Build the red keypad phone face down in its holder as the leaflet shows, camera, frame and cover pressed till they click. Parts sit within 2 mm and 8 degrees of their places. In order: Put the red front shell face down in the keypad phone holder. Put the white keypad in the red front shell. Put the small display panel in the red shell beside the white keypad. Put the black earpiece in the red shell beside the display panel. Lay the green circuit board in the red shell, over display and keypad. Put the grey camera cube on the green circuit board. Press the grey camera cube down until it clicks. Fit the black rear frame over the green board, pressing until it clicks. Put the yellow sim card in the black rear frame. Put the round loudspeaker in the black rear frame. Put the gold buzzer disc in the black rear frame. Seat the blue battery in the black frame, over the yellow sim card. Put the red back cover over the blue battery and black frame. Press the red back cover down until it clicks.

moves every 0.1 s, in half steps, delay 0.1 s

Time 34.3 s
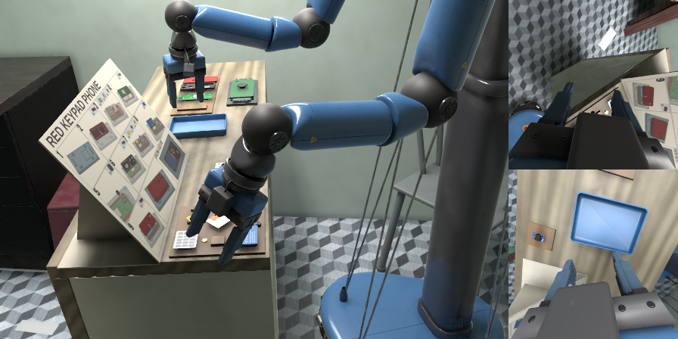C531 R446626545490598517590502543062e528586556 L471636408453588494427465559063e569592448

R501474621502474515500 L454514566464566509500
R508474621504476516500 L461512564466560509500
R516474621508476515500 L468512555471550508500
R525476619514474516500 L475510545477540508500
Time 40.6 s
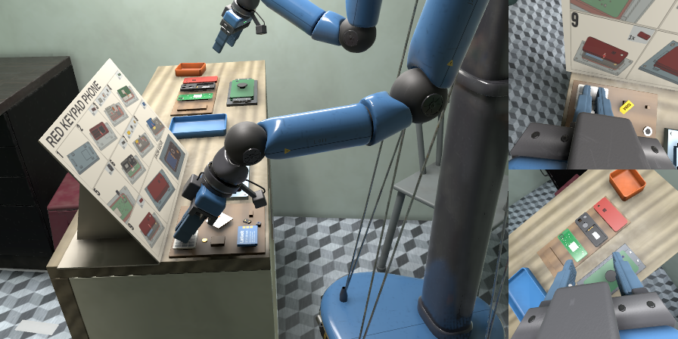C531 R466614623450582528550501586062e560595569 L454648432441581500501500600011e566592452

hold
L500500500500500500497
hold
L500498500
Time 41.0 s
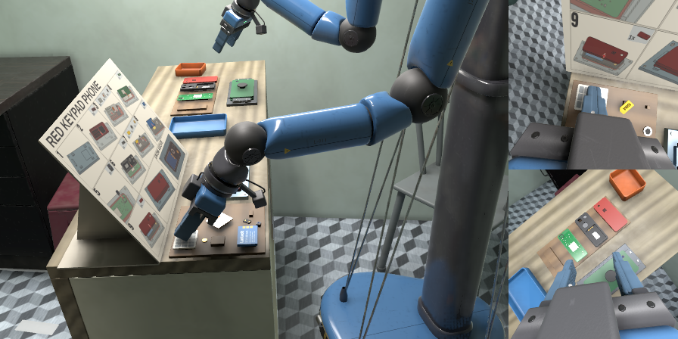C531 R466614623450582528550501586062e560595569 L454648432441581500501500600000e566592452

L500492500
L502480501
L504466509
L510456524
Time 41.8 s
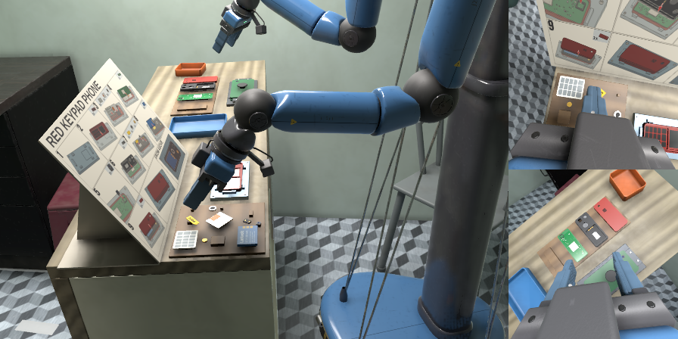C531 R466614623450582528550500586062e560595569 L460637446441580499500502600000e573593456

L538502602496500501500
L537510598496500499500
L531516588496500499500
L528522577
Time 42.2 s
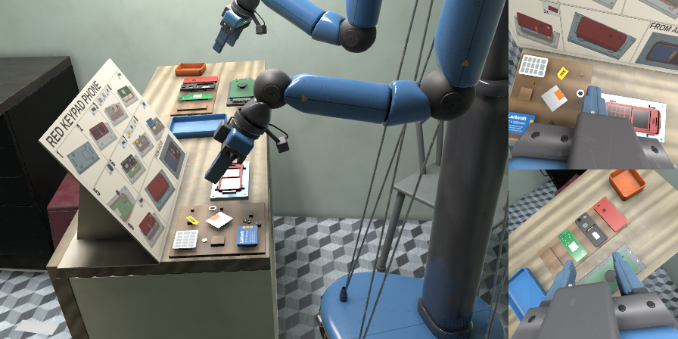C531 R466614623450582528550501586062e560595569 L468638468441580496500505600000e581595459

R500500500 L523526560498502499500
L517528544
L511526528
L506520516500500500500
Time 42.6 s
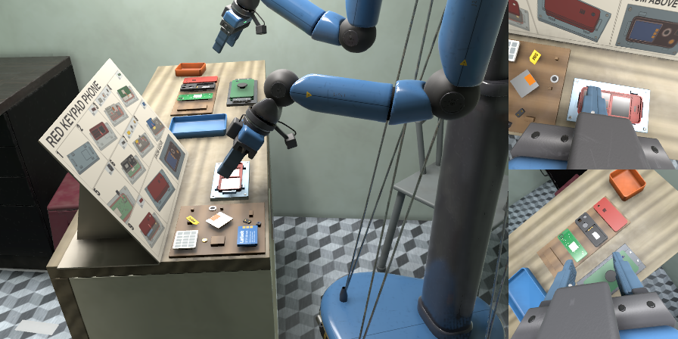C531 R466614623450582528550501586062e560595569 L472644480441580495500507600000e584595460

L504512507
L501504502
hold
hold
hold
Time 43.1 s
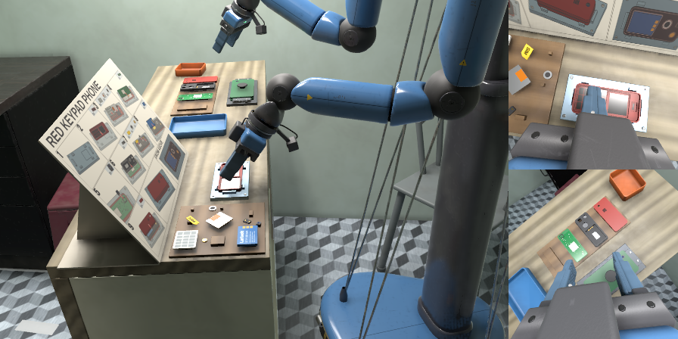C531 R466614623450582528550501586062e560595569 L473646481441580495500507600000e584595460

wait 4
L501490498
L499480496
L495466482
L486460461500500500540
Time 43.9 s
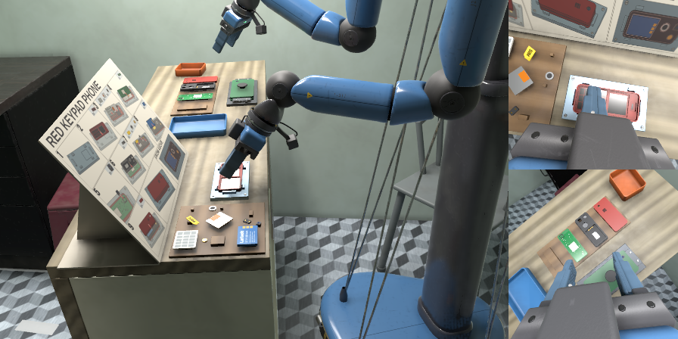C531 R466614623450582528550501586062e560595569 L473644481441580495500507600000e584595460

L472466430502500501540
L461480402504500499540
L455490386506500500540
L454498383506500502540
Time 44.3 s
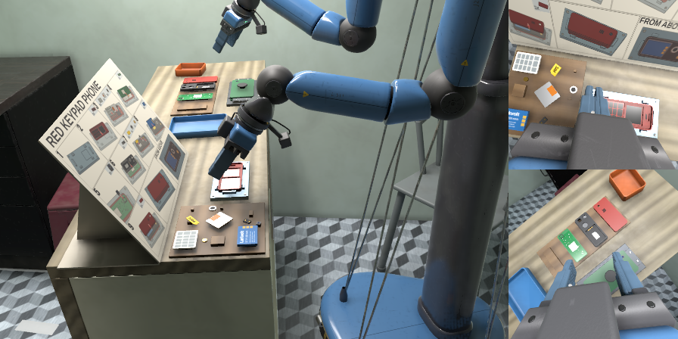C531 R466614623450582528550501586062e560595569 L467637467441581496501505600010e581595460

L458504391504500501538
L464508400502500501500
L471512417502500501500
L478518438
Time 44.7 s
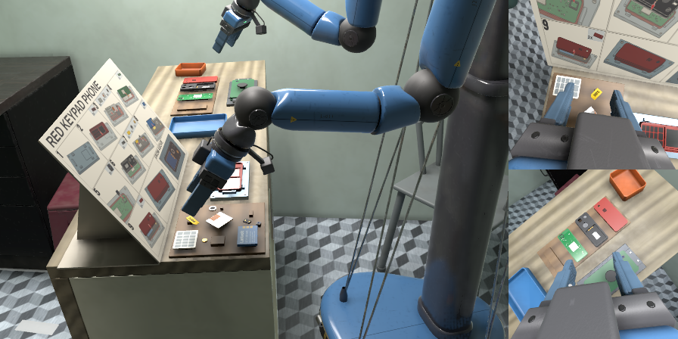C531 R466614623450582528550501586062e560595569 L458638442440580500501501600063e572593456

L485522458502498501500
L491520474
L497512489
hold
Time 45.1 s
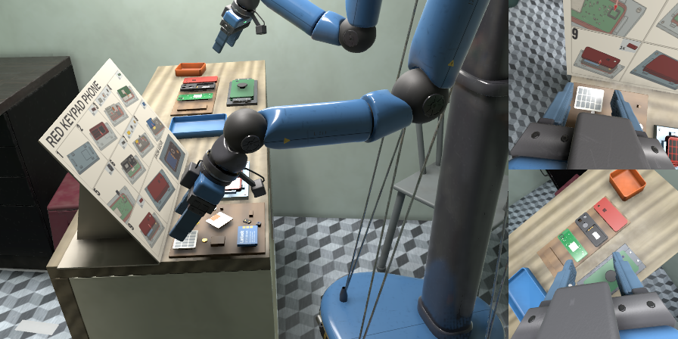C531 R466614623450582528550501586062e560595569 L454642432440580501501500600063e566592452

hold
hold
hold
L498508501
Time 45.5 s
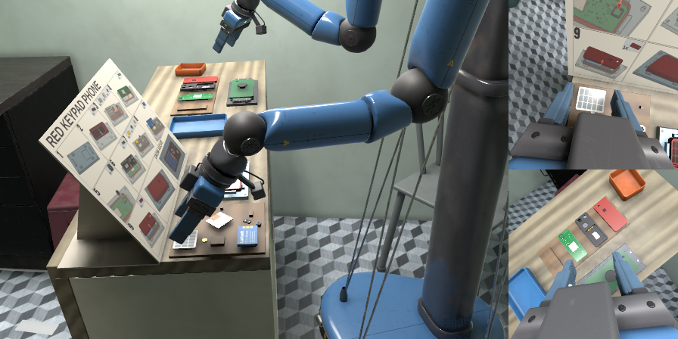C531 R466614623450582528550501586062e560595569 L454643432440580500500500600063e566592452

L498518501
L500520500
L500518500
L500514500
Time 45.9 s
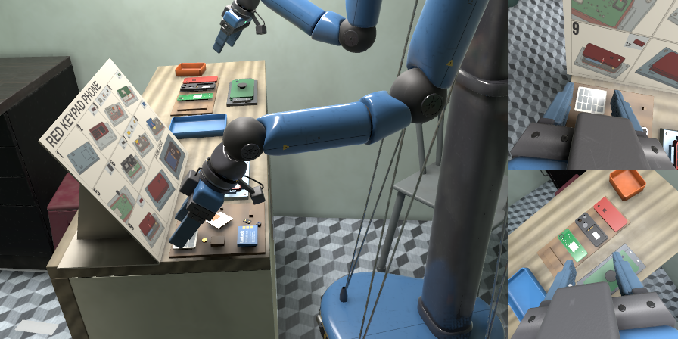C531 R466614623450582528550501586062e560595569 L454646432440580500500500600063e566592452

L500510500
hold
hold
L500498500501500498497
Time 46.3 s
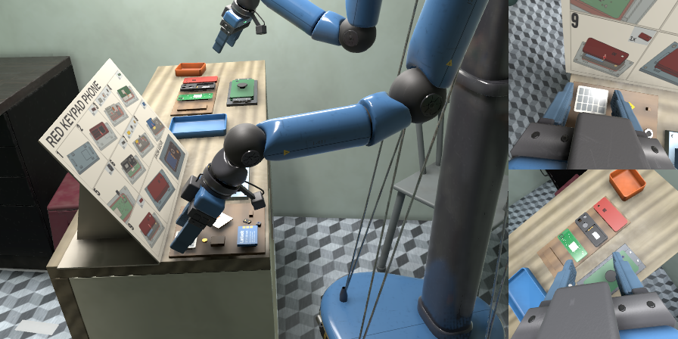C531 R466614623450582528550501586062e560595569 L454648432440580500500500600063e566592452

hold
L500500500500500500500
L500500500500500500497
hold
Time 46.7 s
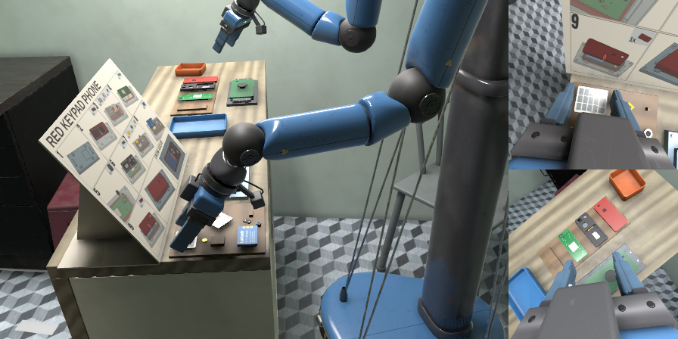C531 R466614623450582528550501586062e560595569 L454648432441581500500500600060e565591452

L500500500500500500497
hold
L502500501500500500497
hold
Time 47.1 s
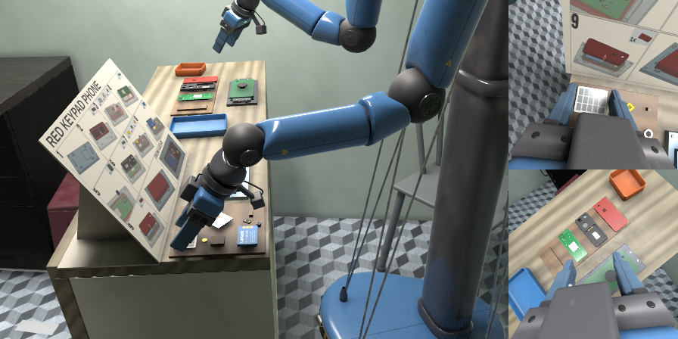C531 R466614623450582528550501586062e560595569 L453648432441581500500500600054e565591452

L500500500500500500497
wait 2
L500498500
L500490500
L502480501
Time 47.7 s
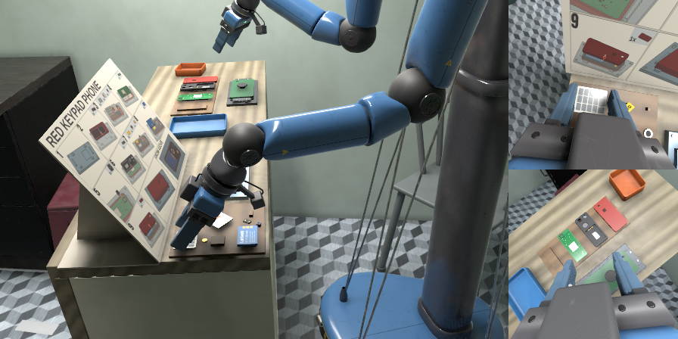C531 R466614623450582528550501586062e560595569 L454648432441581500500500600052e565591452

L504464509
L510454524
L521458552498500501500
L531470581496500501500
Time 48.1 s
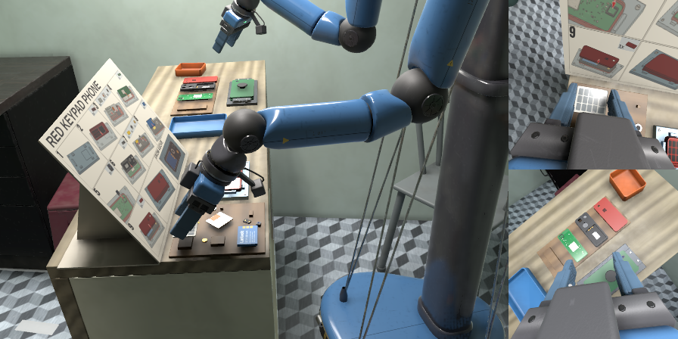C531 R466614623450582528550500586062e560595569 L455641434441581500500500600052e567592453

L537480598496500501500
L540492603496500499500
L540502603496500499500
L536508600496502501500
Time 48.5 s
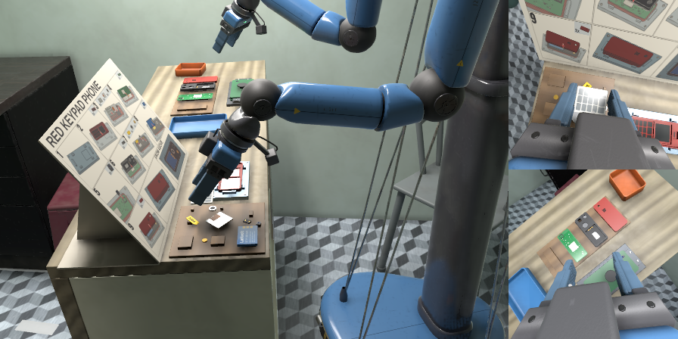C531 R466614623450582528550500586062e560595569 L461637451441580498500503600052e577594458

L533516588
L530522577498500499500
L524528561498500499500
L517530544
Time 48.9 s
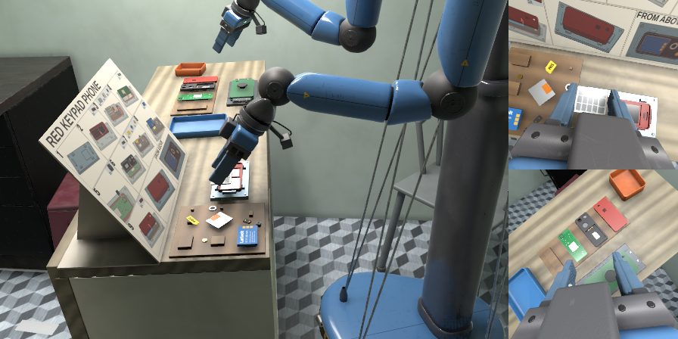C531 R466614623450582528550500586062e560595569 L470640474441580495500506600052e583595460

L511526528
L506518514
L504512507
hold
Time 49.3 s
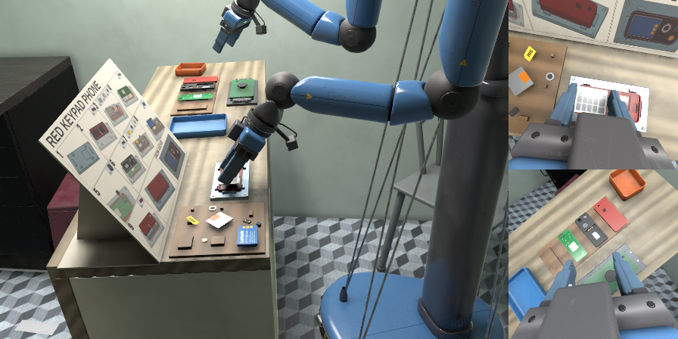C531 R466614623450582528550501586062e560595569 L472645481440580495500507600052e584595460

L499500502498500499500
L500500500
L500500500500500500500
hold
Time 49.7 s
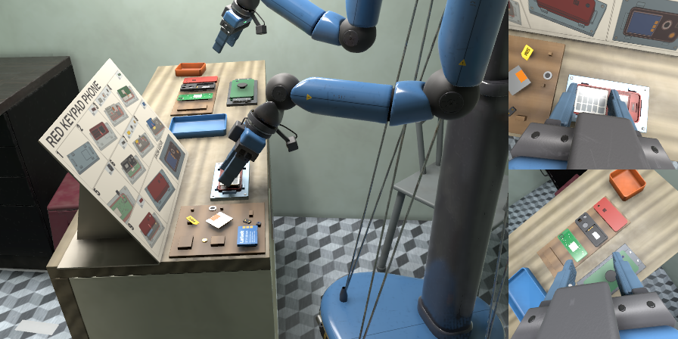C531 R466614623450582528550501586062e560595569 L473646481441580494500507600052e584595461

hold
L500504500
L500510500
hold
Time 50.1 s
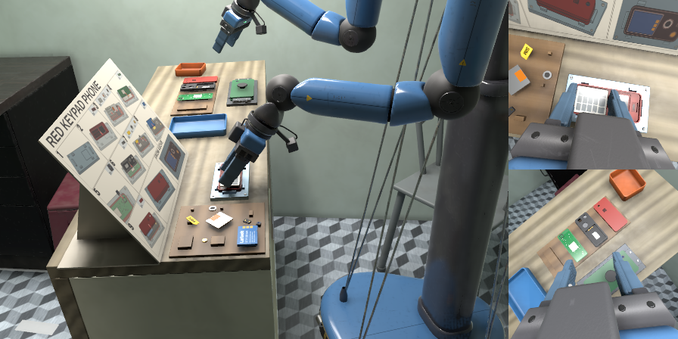C531 R466614623450582528550501586062e560595569 L473647481441580495500507600052e584595461

L500502500
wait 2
L500500500501502498506
hold
L500498500500500500500
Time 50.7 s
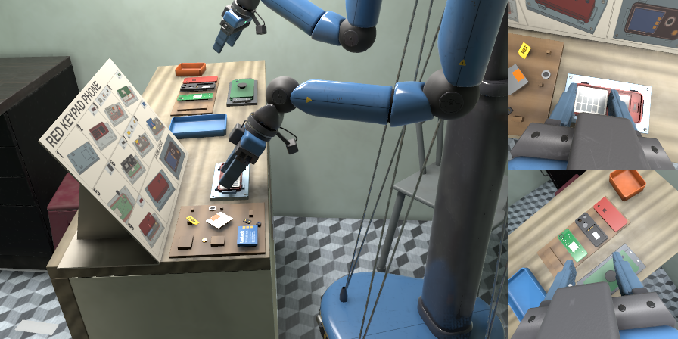C531 R466614623450582528550501586062e560595569 L473648481441581495501507600052e583595461

hold
hold
hold
L501492498
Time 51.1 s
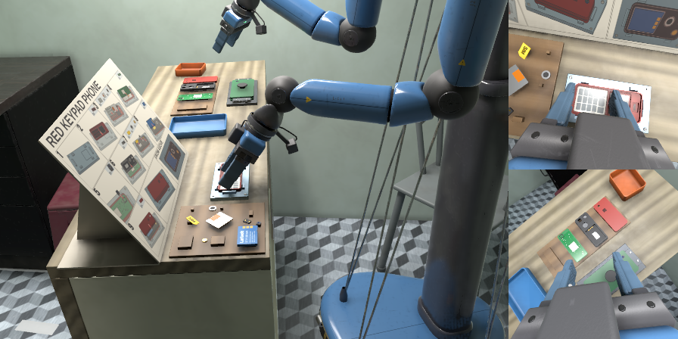C531 R466614623450582528550501586062e560595569 L473647481441581495501507600058e583595461

L501482498
L499470489500510500500
L498462479501522498490
L497470472501540496500
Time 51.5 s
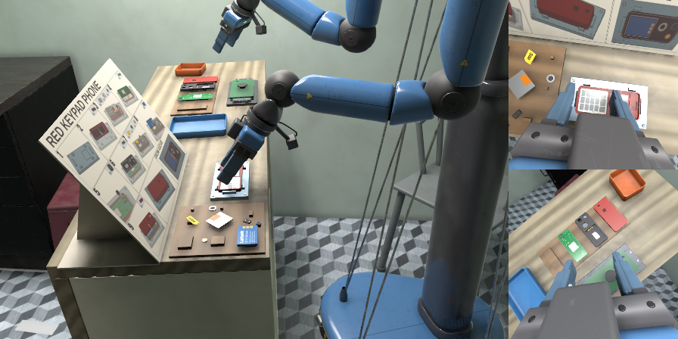C531 R466614623450582528550501586062e560595569 L472643480441581498506507600058e584595460

L497484468501558496500
L497492466501570496500
L497494468499576496500
L500496471497578495500
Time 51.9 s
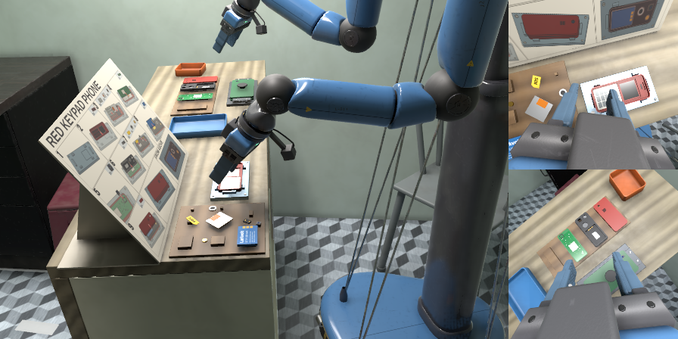C531 R466614623450582528550501586062e560595569 L472639473449583524549505587048e583595459

L500498471497578495500
L502500471497578495500
L502500469495578495500
L505500468495578496500
